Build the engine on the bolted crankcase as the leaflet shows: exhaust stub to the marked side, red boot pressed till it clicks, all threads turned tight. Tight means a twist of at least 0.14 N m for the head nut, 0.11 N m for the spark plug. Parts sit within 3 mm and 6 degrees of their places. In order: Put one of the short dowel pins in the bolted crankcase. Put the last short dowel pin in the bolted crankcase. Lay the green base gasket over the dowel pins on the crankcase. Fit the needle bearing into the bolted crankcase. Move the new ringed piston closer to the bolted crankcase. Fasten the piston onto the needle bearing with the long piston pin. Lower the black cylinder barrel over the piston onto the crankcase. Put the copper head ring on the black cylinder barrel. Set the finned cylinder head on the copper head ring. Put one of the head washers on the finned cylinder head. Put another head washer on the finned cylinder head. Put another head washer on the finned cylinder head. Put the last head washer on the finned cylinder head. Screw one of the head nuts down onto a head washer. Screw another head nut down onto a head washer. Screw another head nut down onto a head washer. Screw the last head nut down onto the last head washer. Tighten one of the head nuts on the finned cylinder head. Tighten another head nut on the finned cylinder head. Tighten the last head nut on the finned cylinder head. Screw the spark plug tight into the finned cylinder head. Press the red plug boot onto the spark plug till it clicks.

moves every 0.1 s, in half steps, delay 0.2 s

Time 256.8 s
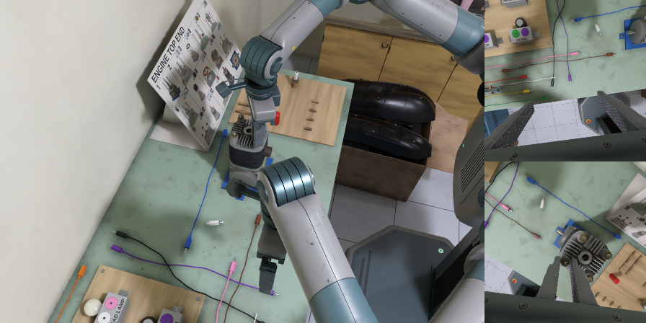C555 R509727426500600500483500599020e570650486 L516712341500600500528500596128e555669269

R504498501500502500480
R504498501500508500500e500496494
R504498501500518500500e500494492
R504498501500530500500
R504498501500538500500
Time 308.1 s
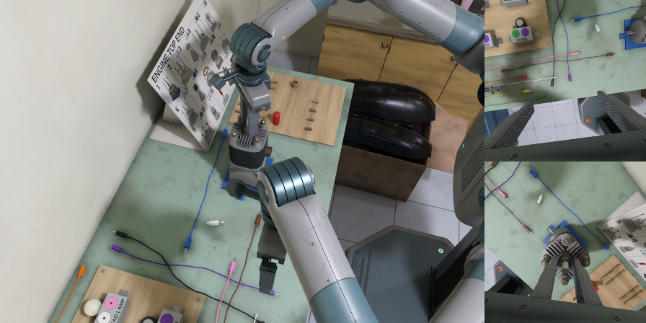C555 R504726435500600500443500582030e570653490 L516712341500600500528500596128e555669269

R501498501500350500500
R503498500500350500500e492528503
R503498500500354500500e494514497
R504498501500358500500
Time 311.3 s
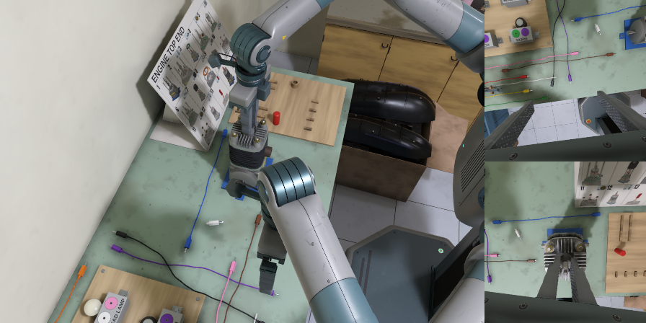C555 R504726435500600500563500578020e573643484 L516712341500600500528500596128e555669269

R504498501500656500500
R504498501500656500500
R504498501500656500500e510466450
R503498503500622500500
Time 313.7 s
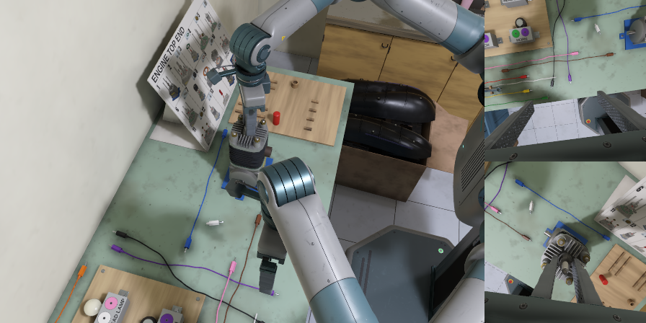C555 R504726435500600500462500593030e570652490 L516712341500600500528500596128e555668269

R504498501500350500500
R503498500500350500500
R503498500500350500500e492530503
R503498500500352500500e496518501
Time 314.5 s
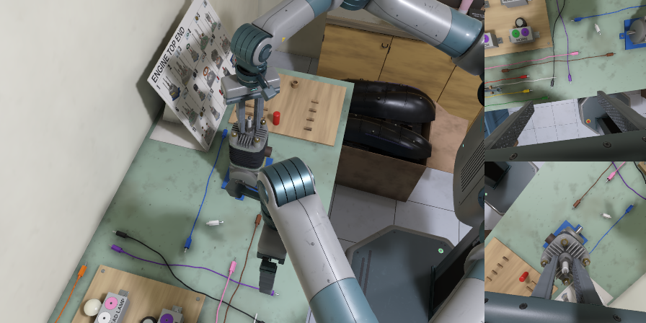C555 R504726435500600500413500451030e568660492 L516712341500600500528500596128e555669269

R504500501500352500500
R503498500500364500500
R504498501500406500500
R503498500500462500471
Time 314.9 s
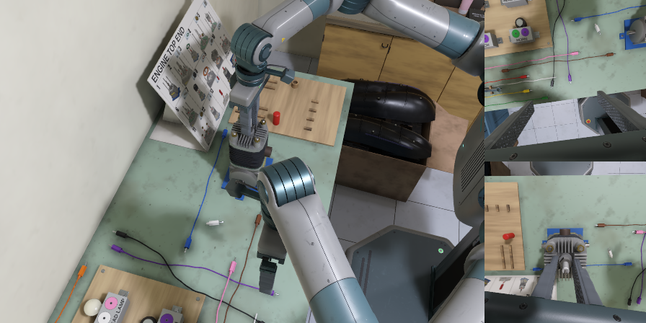C555 R504726435500600500476500403030e567664493 L516712341500600500528500596128e555669269

R501498501500524500500e499492490
R503498503501572499500
R503498503500610500500
R503498503500632500500
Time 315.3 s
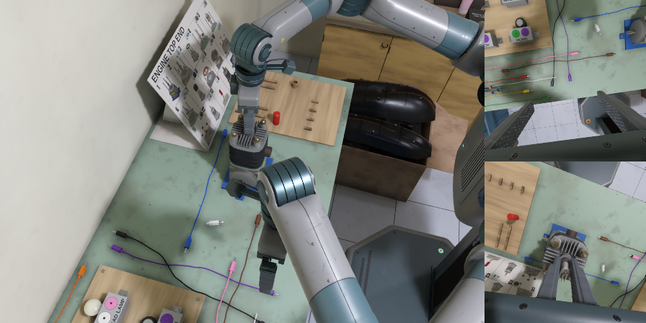C555 R504726435500600500480500402020e567664493 L516712341500600500528500596128e555669269

R503498503500644500500
R503498503500648500500
R503498503500650500500e501474484
R503498503500650500500
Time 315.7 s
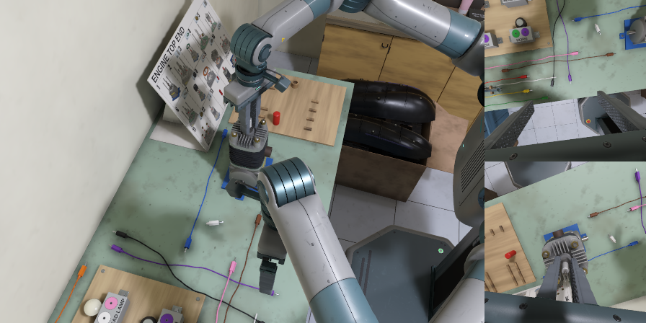C555 R504726435500600500417500444020e568661493 L516712341500600500528500596128e555669269

R503498503500650500500
R503498503500650500500
R503498503500650500500
R503498503500650500500e504472482
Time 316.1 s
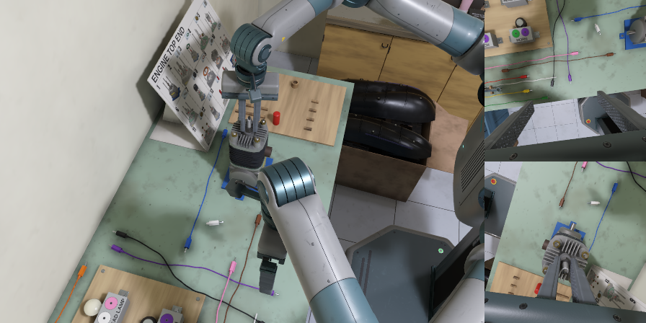C555 R504726435500600500403500526020e569656491 L516712341500600500528500596128e555669269

R503498503500652500500
R504498501500654500500
R504498501500656500500
R504498501500658500500e508468475
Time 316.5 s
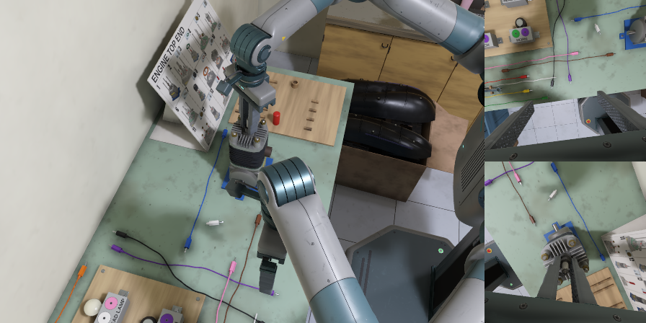C555 R504726435500600500457500590020e571651489 L516712341500600500528500596128e555668269

R504498501500658500500
R504498501500658500500
R504498501500658500500
R504498501500658500500e510466465
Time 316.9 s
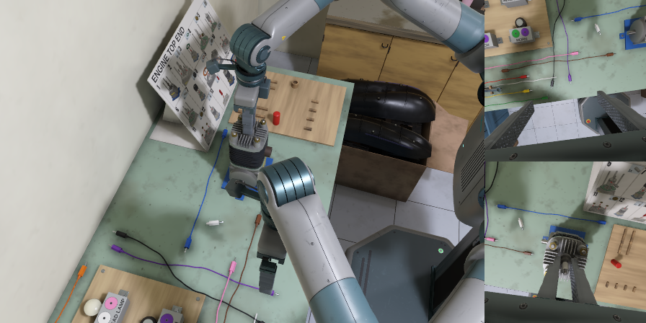C555 R504726435500600500544500590020e573645485 L516712341500600500528500596128e555669269

R504498501500658500500
R504498501500658500500
R504498501500658500500
R504498501500656500500
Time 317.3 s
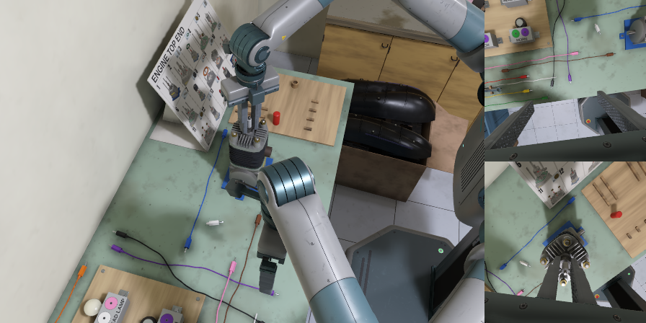C555 R504726435500600500595500532020e574640482 L516712341500600500528500596128e555669269

R504496501500622500500
R504496501500572500500
R504496501500530500500
hold
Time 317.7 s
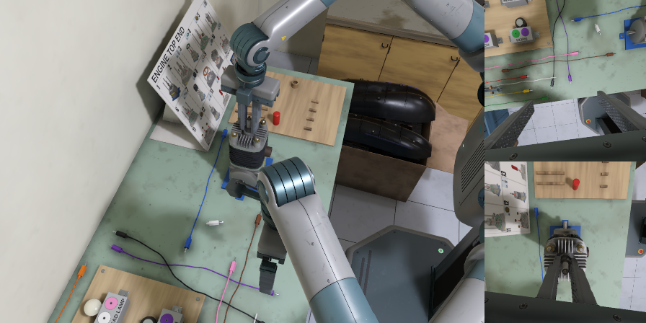C555 R504726435500600500587500451020e577634475 L516712341500600500528500596128e555669269

hold
hold
R504496501500466500510
R504498501500430500500
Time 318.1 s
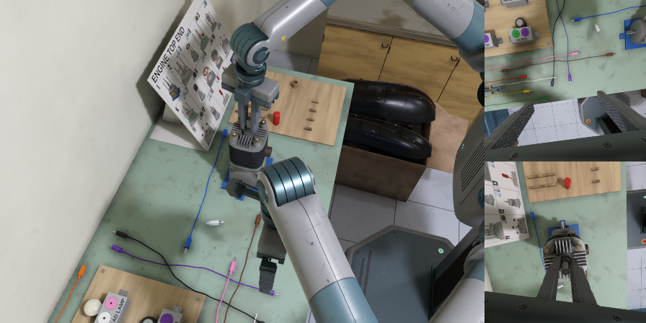C555 R504726435500600500585500447020e577633475 L516712341500600500528500596128e555669269

R503498503500390500500e479546541
R500500503500366500500
R500500503500352500500
R501498501500346500500
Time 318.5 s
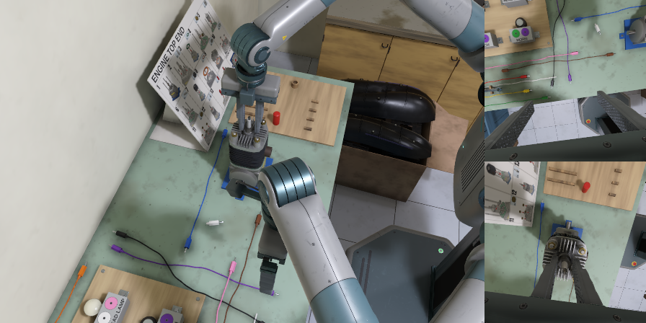C555 R505726435500600500600500496030e575638480 L516712341500600500528500596128e555669269

R504498501500344500500
R504498501500342500500
R503498503500342500500
R501500501500342500500
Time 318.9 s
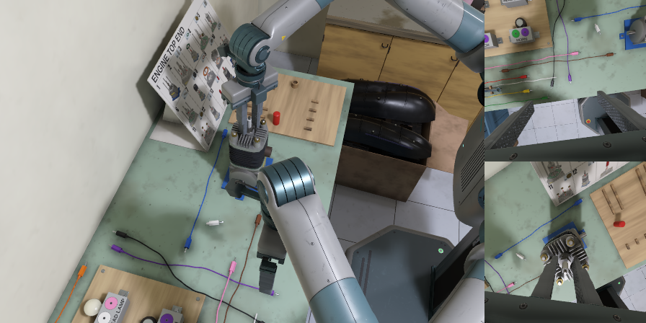C555 R505726435500600500567499574030e572645486 L516712341500600500528500596128e555669269

R501498501499344501500e487536516
R503498500500344500500
R504498501500346500500
R504498501500346500500
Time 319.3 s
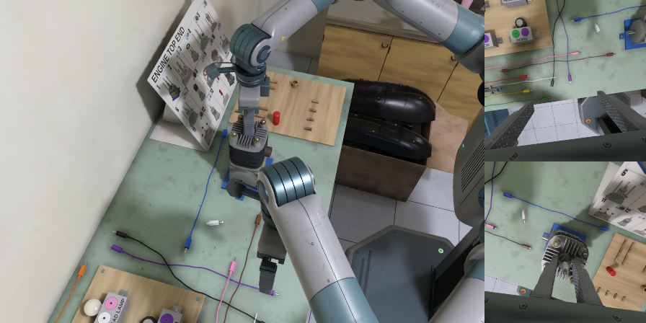C555 R504726435500600500484500599030e571651489 L516712341500600500528500596128e555669269

R503498503499348499500
R503498503499350499500
R503500500500350500500e490528501
R503498500500350500500
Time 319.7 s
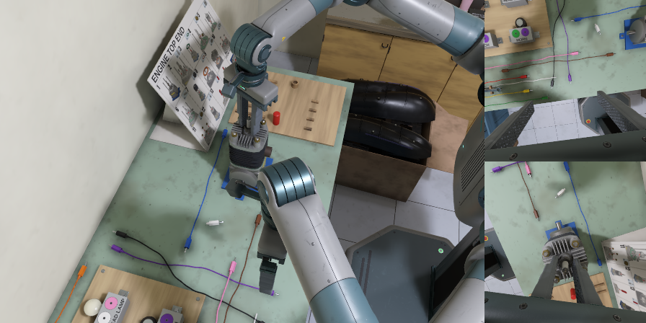C555 R504726435500600500414500551030e569657491 L516712341500600500528500596128e555669269

R503498500500354500500e494514497
R504498501500358500500
R503498503500360500500
R504498501500356500500
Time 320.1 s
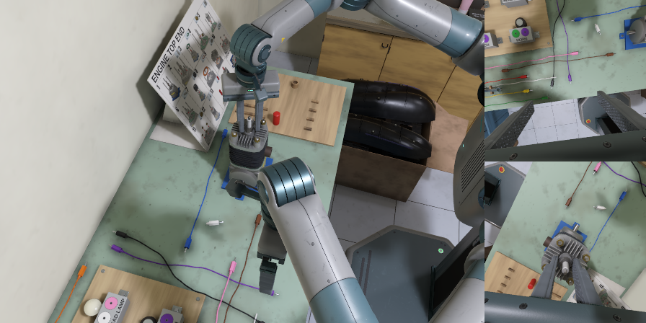C555 R504726435500600500405500470030e568659492 L516712341500600500528500596128e555669269

R503498503500352500500
R503498500500350500500e493522499
R501498501500364500500
R504498501500408500500
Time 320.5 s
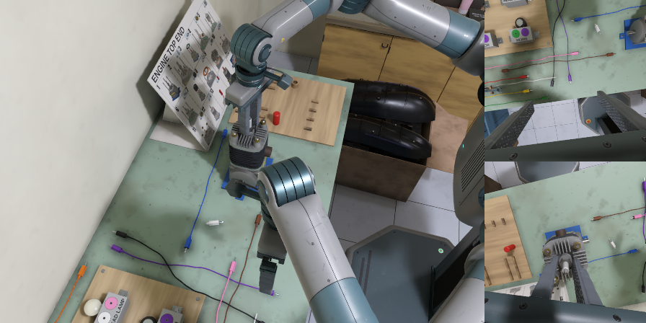C555 R504726435500600500458500409030e567663493 L516712341500600500528500596128e555669269

R504500501500456500470
R503498503500502500500
R503498503500538500500
R503498503500580500500
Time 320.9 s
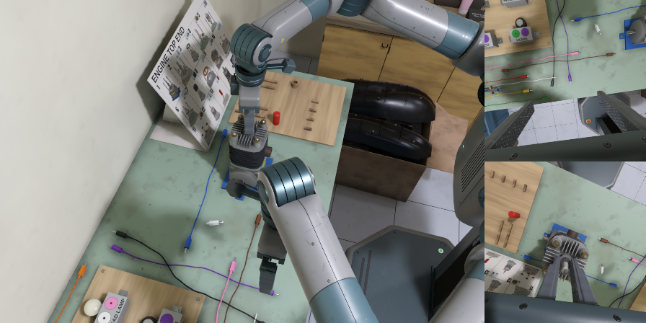C555 R505726435500600500495500400020e567664493 L516712341500600500528500596128e555668269

R503498503500616500500
R503498503500638500500e501478487
R503498503500648500500
R503498503500650500500
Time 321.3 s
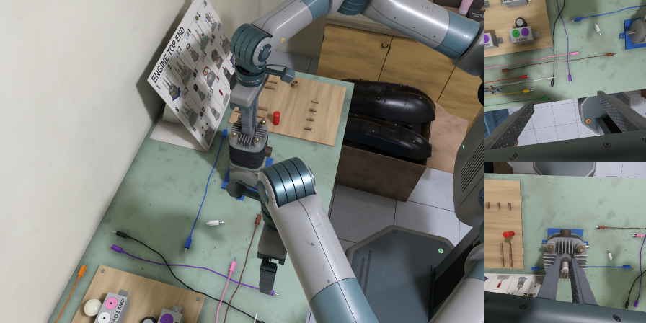C555 R504726435500600500443500418020e568662493 L516712341500600500528500596128e555669269

R503498503500650500500
R503498503500650500500
R503498503500650500500
R503498503500650500500e504470482
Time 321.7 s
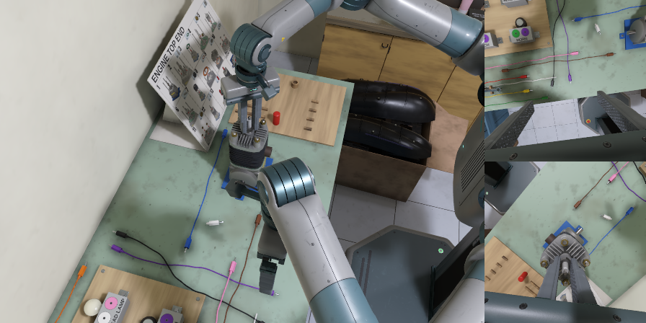C555 R504726435500600500401500489020e569658492 L516712341500600500528500596128e555669269

R503498503500650500500
R503498503501652499500
R504498504501654499500
R504498504500628500500
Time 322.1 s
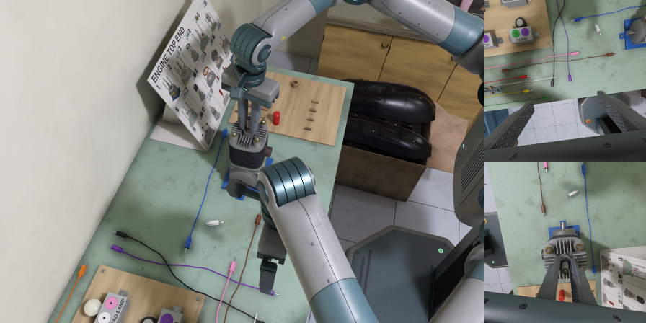C555 R504726435500600500419500559020e570654491 L516712341500600500528500596128e555669269

R506498503500588500500
R506498503500554500500
R504498501500542500500
R504498501500540500500
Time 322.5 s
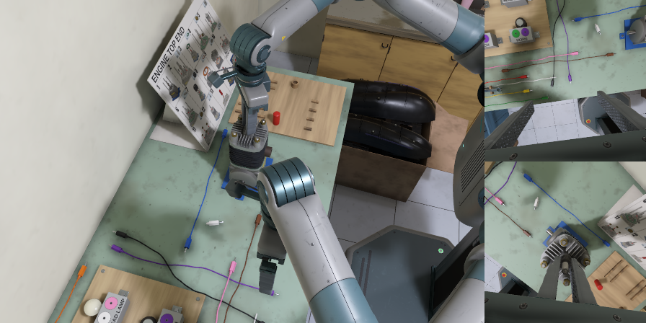C555 R504726435500600500477500597020e571650489 L516712341500600500528500596128e555669269

R504498501500540500500
R504498501500540500500
R504498501500540500500
R504498501500542500500
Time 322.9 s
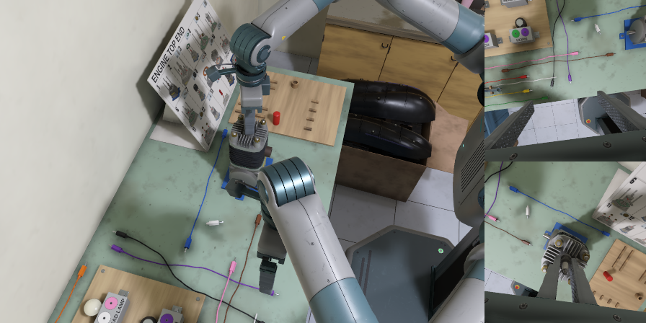C555 R504726435500600500500500600020e571649488 L516712341500600500528500596128e555669269

R504498501500542500500
R504498501500542500500
R504498501500542500500e500490486
R504498501500542500500
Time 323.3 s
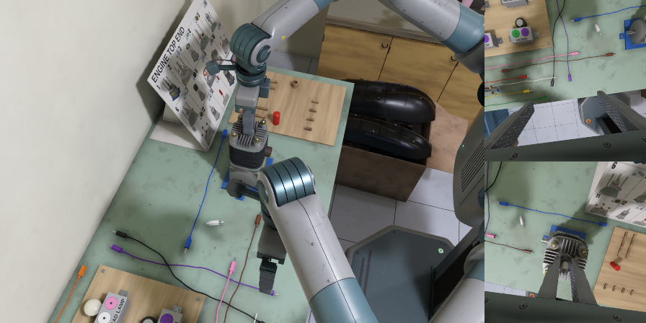C555 R504726435500600500524500597020e572647487 L516712341500600500528500596128e555669269

R504498501500542500500
R504498501500536500500
R504498501500528500500
R504498501500520500500
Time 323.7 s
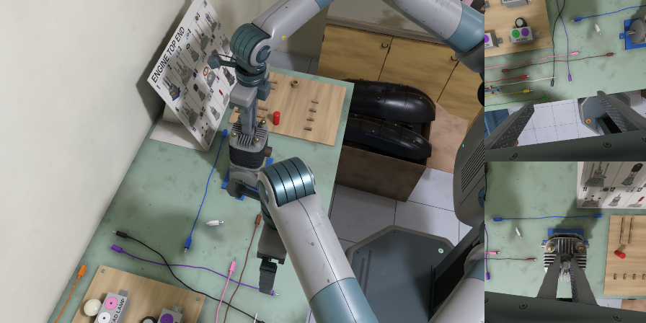C555 R504726435500600500545500589020e573645486 L516712341500600500528500596128e555669269

R504498501500500500500
hold
hold
hold
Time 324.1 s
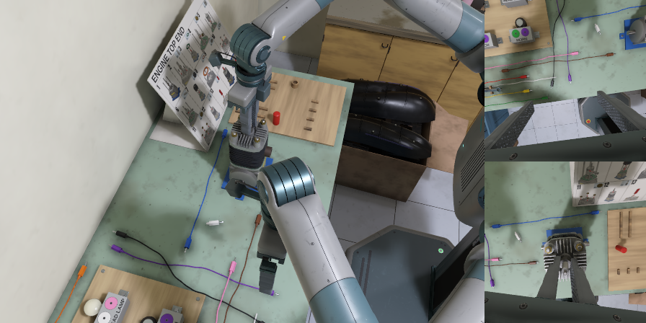C555 R504726435500600500548500587020e573645486 L516712341500600500528500596128e555669269

hold
R503498503500500500510
hold
hold
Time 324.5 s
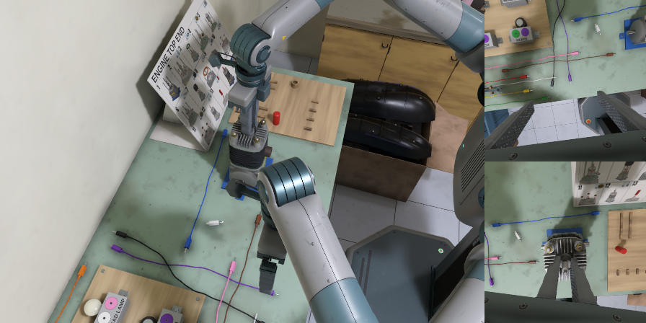C555 R504726435500600500548500588030e573645486 L516712341500600500528500596128e555669269

hold
R503496500
R503482500
R503462500
R503436503
R504416504
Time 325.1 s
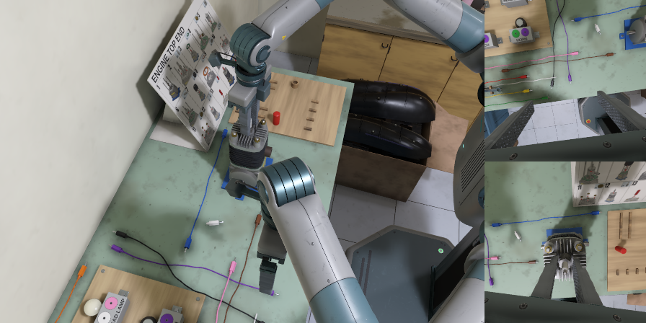C555 R504725435500600500548500588030e573644485 L516712341500600500528500596128e555669269

R511418517
R519434532
R530470558
R540504582
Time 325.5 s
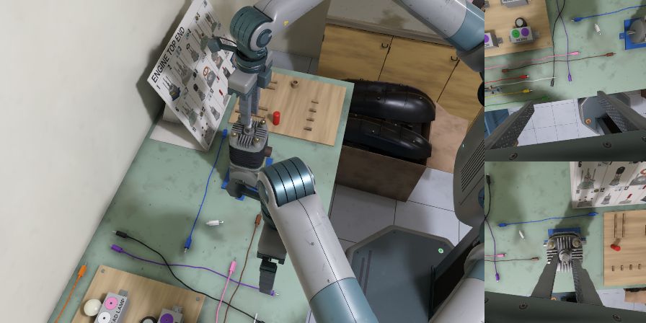C555 R505713436500600500548500588030e576639486 L516712341500600500528500596128e555669269

R549542602
R553572611500500500506e539518603
R554594610e536530600
R553608606e533540595
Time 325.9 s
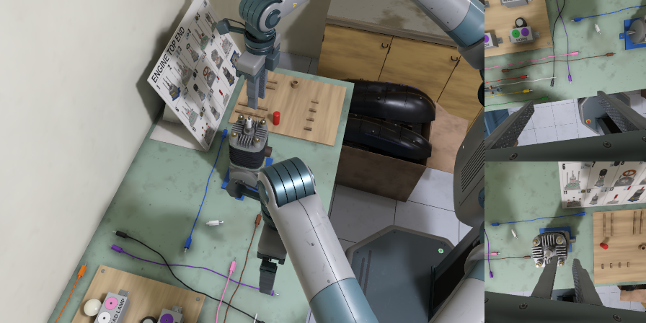C555 R510713447499600500548500588030e581638496 L516712341500600500528500596128e555669269

R551618599e527550586
R547622592e523556579
R544626586e517562571
R540630579e513566564
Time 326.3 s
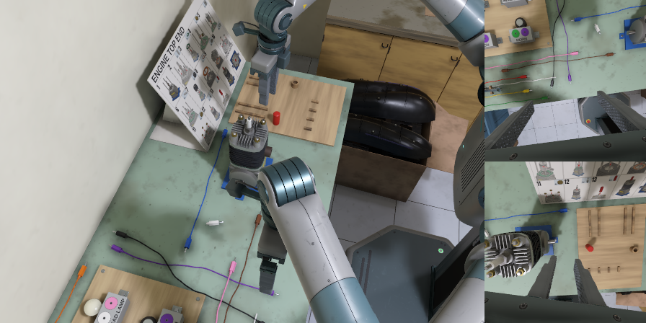C555 R519732467499600500548500588036e588645516 L516712341500600500528500596128e555669269

R534624568e507564549
R529612554e503568542
R520586537e500570537
R513562521e497558525
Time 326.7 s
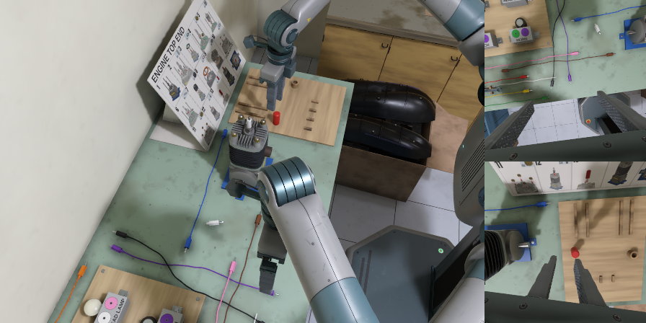C555 R525754479500600500548500588036e590655525 L516712341500600500528500596128e555669269

R507536510e496538513
Re496520504
hold
hold
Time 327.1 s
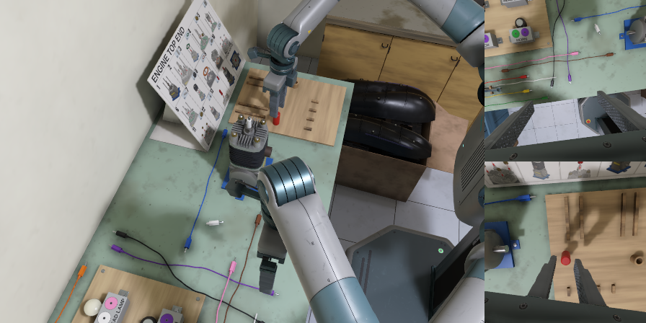C555 R527764483500600500548500588036e590662529 L516712341500600500528500596128e555669269

hold
R503516503500500500497
R503536503500500500496
R504550501
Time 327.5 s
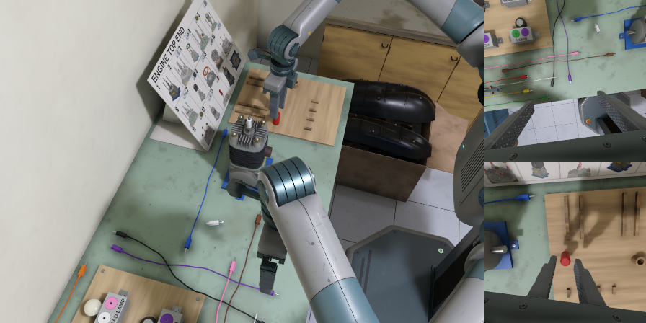C555 R527765483500600500548500588033e590663529 L516712341500600500528500596128e555669269

R503548500500500500497
R503532500
hold
R503504500
